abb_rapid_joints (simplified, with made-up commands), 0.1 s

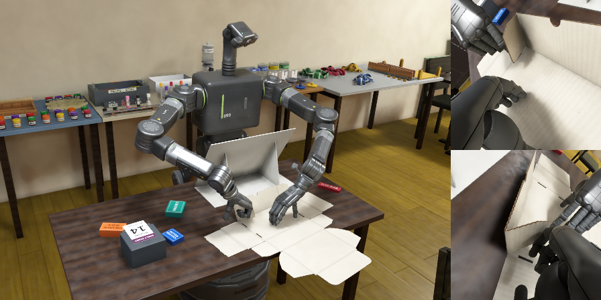R joints 81 49 -99 87 112 -55 -63, 464 -205 32, -2 -11 -99, 1 99 -11, 28, tips 16 17 107, 16 77 108, 6 44 75, -10 40 66, -21 39 60. L joints 80 17 -100 67 116 -47 -63, 513 -19 16, 6 -1 -100, 12 99 0, 89, tips 19 4 125, 20 -100 125, 3 -101 124, -12 -99 122, -28 -99 105. Torso joints 268. Base. Camera 1576 -887 885, -80 45 -40, 48 88 3
T_ROB_R: MoveAbsJ [81.3,48.8,-98.9,87.0,112.0,-55.1,-62.7], v10, fine, tool0;
T_ROB_R: g_MoveTo 27.7;
T_ROB_R: Set_thumb [15.9,17.4,106.7];
T_ROB_R: Set_index [16.0,76.6,107.9];
T_ROB_R: Set_middle [6.2,43.5,74.7];
T_ROB_R: Set_ring [-10.3,40.4,66.0];
T_ROB_R: Set_little [-21.0,39.4,60.1];
T_ROB_L: MoveAbsJ [79.8,16.8,-100.2,66.5,115.6,-46.8,-63.4], v10, fine, tool0;
T_ROB_L: g_MoveTo 89.3;
T_ROB_L: Set_thumb [18.7,3.9,124.7];
T_ROB_L: Set_index [20.1,-99.6,125.1];
T_ROB_L: Set_middle [3.1,-101.2,124.2];
T_ROB_L: Set_ring [-12.5,-98.6,121.6];
T_ROB_L: Set_little [-27.9,-99.0,105.2];
Set_torso [267.9];
Set_base [0.0,0.0,0.0];

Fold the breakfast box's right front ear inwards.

T_ROB_R: MoveAbsJ [82.9,54.4,-97.4,89.8,109.7,-53.1,-62.4], v300, fine, tool0;
T_ROB_R: g_MoveTo 27.6;
T_ROB_R: Set_thumb [16.6,17.0,106.3];
T_ROB_R: Set_index [16.0,77.4,107.1];
T_ROB_R: Set_middle [6.2,43.5,74.8];
T_ROB_R: Set_ring [-9.8,40.3,66.2];
T_ROB_R: Set_little [-20.6,39.4,60.1];
T_ROB_L: MoveAbsJ [78.5,16.2,-101.0,65.0,115.0,-47.0,-64.5], v150, fine, tool0;
T_ROB_L: g_MoveTo 87.2;
T_ROB_L: Set_thumb [15.4,4.4,124.5];
T_ROB_L: Set_index [21.0,-97.7,125.7];
T_ROB_L: Set_middle [4.4,-98.6,125.8];
T_ROB_L: Set_ring [-12.5,-98.8,121.6];
T_ROB_L: Set_little [-27.4,-98.5,105.6];
Set_base [0.1,0.0,0.0];
